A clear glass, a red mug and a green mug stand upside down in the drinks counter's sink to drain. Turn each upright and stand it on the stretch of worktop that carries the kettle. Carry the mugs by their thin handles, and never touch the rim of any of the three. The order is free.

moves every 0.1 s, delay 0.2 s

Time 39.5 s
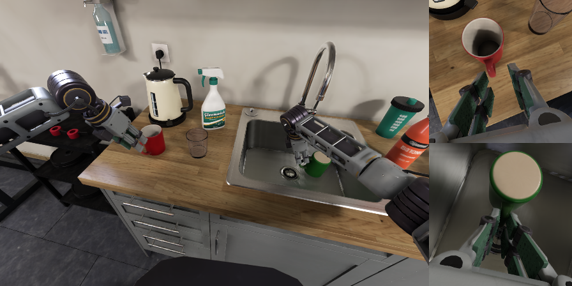C542 R593646389540592504488509401014e607586293 L435596361524591533593488467036e355567270

R468475492510486506500 L521484493495494485500
R470473492510487506500 L521485493495494485500
R471472491510487507500 L522485493495494485500
R471472490510487508500 L523486493495494484500
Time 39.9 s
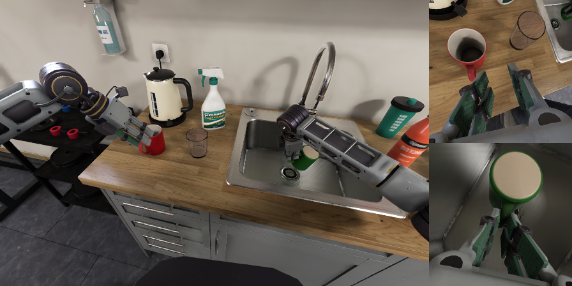C542 R578637386529592527507526404014e617586286 L444589359540587530591465477036e355567270

R472471489510487508500 L524486492495495484500
R472470488510487508500 L523486493495495485500
R473469488510487509500 L523486493495495485500
R474469487510487509500 L524487493495496484500
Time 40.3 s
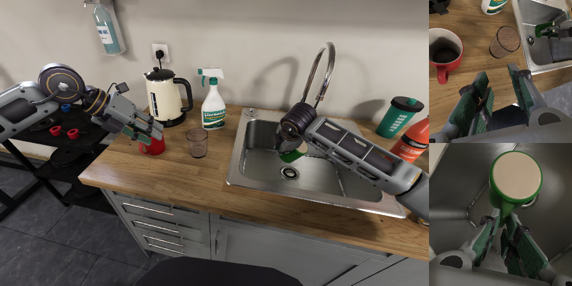C542 R565626382511589544521542412014e623586280 L454583356557577527582444488036e355567269

R475468486510487509500 L524486493495497484500
R475466485510487510500 L524487493495497484500
R476466484509488511500 L524487493495497484500
R477466483509488511500 L524487493495497484500
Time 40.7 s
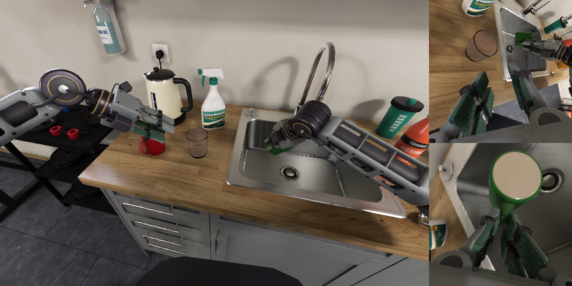C542 R553613377489581557531558424014e629586274 L464578354572564526567426499036e355569269

R478465482509488511500 L523487493495497484500
R479464481509489511500e510496487 L523488493495498483500
R480463480509489512500e510495487 L524488493495498483500
R481462480509489513500 L524488494495498484500e506514506
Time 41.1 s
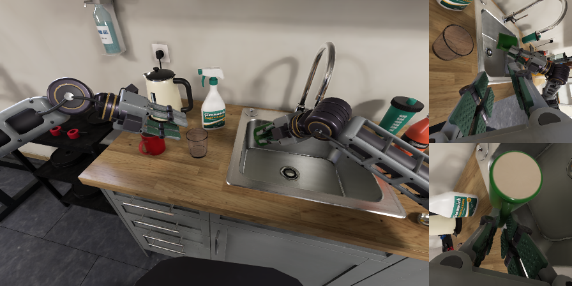C542 R542598370464569563532572439014e634585268 L474573351585547525547412508036e355572269

R482462479509489513500 L523488494495499484500
R483461479509489513500 L522487494495499484500
R485461479508490513500 L522489494494499484500
R486462479508490513500 L521489494494499484500
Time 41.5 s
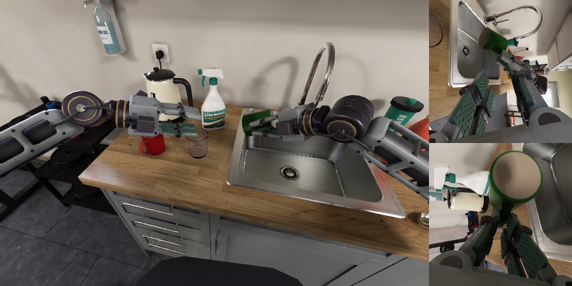C542 R533583362442552562526585454014e638583262 L485568349593527524524404516036e357578271

R488465480508491512500 L519490494495499486500
R490471483506493510500 L516491495496499489500
R493478488505495508500 L512493496497500491500
R495485492504497505500 L507496497499500494500
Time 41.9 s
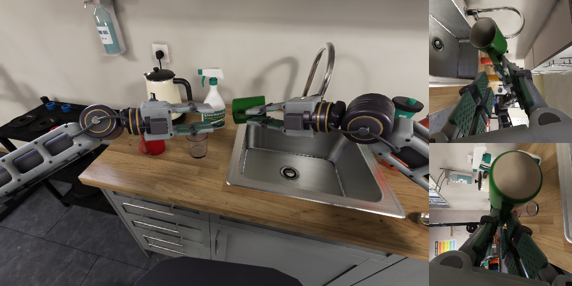C542 R527567353425533557515593467014e640583257 L494564348597507524501403525036e362587273

R498491495502498503500 L503497498499500497500
R499494497
hold
hold
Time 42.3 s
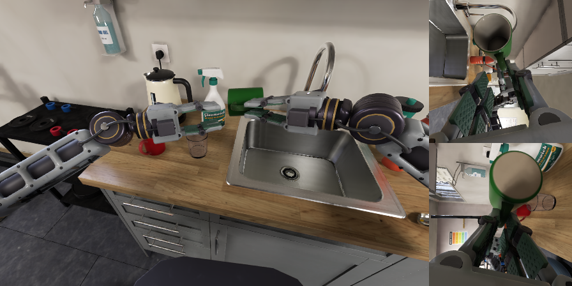C542 R524561349419524554509595472014e640584256 L497563347597499524492404528036e364591274

hold
hold
R500499498502500500500
R499498498
hold
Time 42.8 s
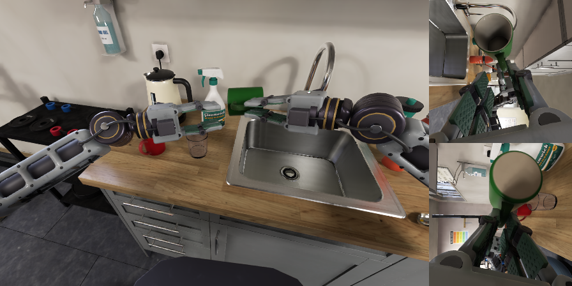C542 R524561349419523554509595472014e640584256 L497563347597499524492404528036e364591274

hold
hold
L504497500
L509494501501499500500
L515492503
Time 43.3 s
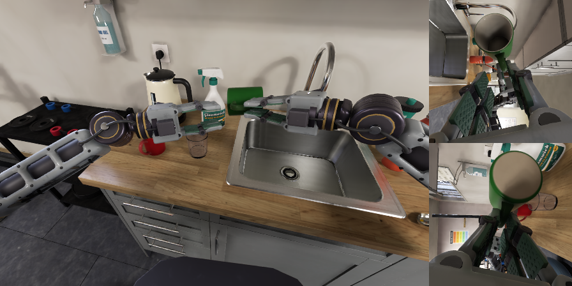C542 R524561349419523554509596472014e640584256 L497563347597499524492404528036e364591274

L519493504
L518495504
L515497502
L511498501
